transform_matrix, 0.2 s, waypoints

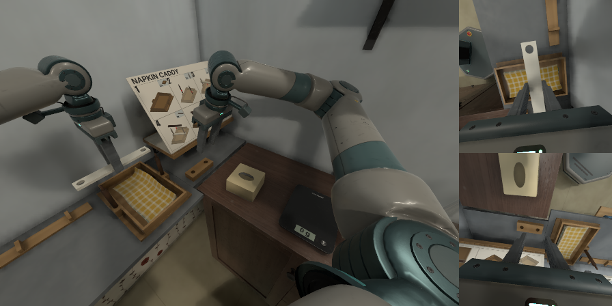R 570 -224 198, 30 13 -95, -39 92 0, 50. L 640 59 183, 3 3 -100, 92 38 4, 33. Base. Camera 130 -47 529, 67 -41 -62, -53 -85 0
right matrix: -0.871 -0.389 0.300 0.570 -0.367 0.921 0.127 -0.224 -0.326 0.000 -0.945 0.198; gripper: 0.050
left matrix: -0.383 0.923 0.034 0.640 0.924 0.382 0.025 0.059 0.010 0.041 -0.999 0.183; gripper: 0.033
base: 0.000 0.000 0.000

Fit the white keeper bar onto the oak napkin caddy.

right matrix: -0.871 -0.389 0.300 0.570 -0.368 0.921 0.126 -0.223 -0.326 -0.001 -0.945 0.198
left matrix: -0.387 0.921 0.037 0.641 0.922 0.387 0.017 0.035 0.001 0.041 -0.999 0.183; gripper: 0.000
